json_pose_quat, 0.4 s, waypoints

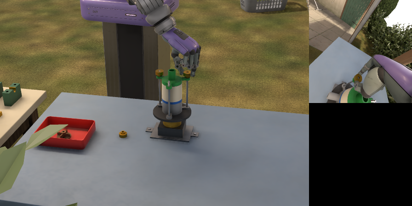R 536 443 1002, -1 0 -100, 13 99 0, 3, tips 15 32 121, 16 65 122, 7 34 82, -9 31 75, -17 31 66. Base. Camera 1735 777 1561, -83 -30 -47, -33 94 -2
{"arm": {"position": [0.536, 0.443, 1.002], "rotation": [0.003, -0.067, -0.998, 0.000], "gripper": 0.003, "thumb": [0.015, 0.032, 0.121], "index": [0.016, 0.065, 0.122], "middle": [0.007, 0.034, 0.082], "ring": [-0.009, 0.031, 0.075], "little": [-0.017, 0.031, 0.066]}, "base": [0.000, 0.000, 0.000]}

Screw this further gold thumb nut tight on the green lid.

{"arm": {"position": [0.535, 0.442, 1.002], "rotation": [0.002, -0.489, -0.872, 0.005], "gripper": 0.000, "thumb": [0.017, 0.051, 0.114], "index": [0.019, 0.044, 0.116], "middle": [0.007, 0.032, 0.076], "ring": [-0.009, 0.029, 0.069], "little": [-0.016, 0.030, 0.059]}}
